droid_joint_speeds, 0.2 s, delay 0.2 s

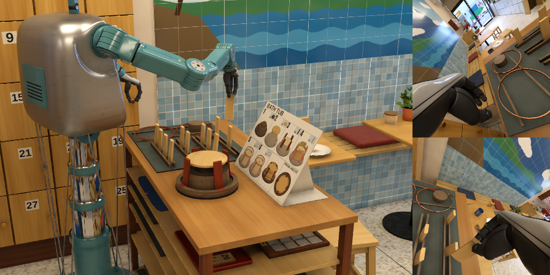R joints 58 35 -48 74 56 -67 4, 595 -253 271, -6 -2 -100, 93 37 -6, 6, tips 15 36 124, 21 56 126, 5 57 125. L joints 29 55 -49 111 31 -59 44, 450 265 177, 0 0 -100, -99 15 0, 20, tips 15 -29 125, 21 -64 126, 4 -64 125. Torso joints 500. Base. Camera -1007 -1823 864, 64 69 -33, 73 -68 -1

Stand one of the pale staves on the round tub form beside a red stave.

[-0.12, 0.38, 0.25, -0.21, 0.70, -0.17, -1.23, 1.00, 0.000, 0.000, 0.000, 0.000, 0.000, 0.000, 0.000, 0.000, 0.000, 0.00, 0.00, 0.00, 0.00, 0.00, 0.00, 0.00, 0.80, 0.000, 0.000, 0.000, 0.000, 0.000, 0.000, 0.000, 0.000, 0.000, 0.000, 0.000, 0.000, 0.00]
